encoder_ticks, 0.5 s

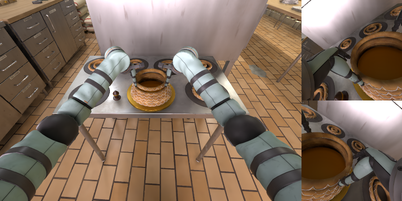R joints 77 19 -22 56 51 -83 66, 743 -80 108, 4 25 -97, 99 -12 1, 53, tips 13 -5 104, 13 84 105, 5 37 62. L joints 77 18 -23 55 51 -83 66, 744 76 107, 4 -25 -97, -99 -12 -1, 51, tips 10 4 105, 11 -83 106, 5 -38 53. Torso joints 163. Base. Head 0 33. Camera 205 0 517, 69 0 -72, 0 -100 0
2922,2260,1794,2682,2626,1103,2793,53,13,-5,104,13,84,105,5,37,62,2928,2255,1790,2671,2624,1106,2796,51,10,4,105,11,-83,106,5,-38,53,163,0,0,2048,2048,2422

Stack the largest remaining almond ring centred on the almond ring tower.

2910,2256,1787,2677,2613,1126,2792,49,19,-4,105,14,82,106,5,37,63,2914,2250,1783,2669,2611,1129,2793,36,15,-3,107,12,-76,107,5,-38,53,163,0,0,2048,2048,2422
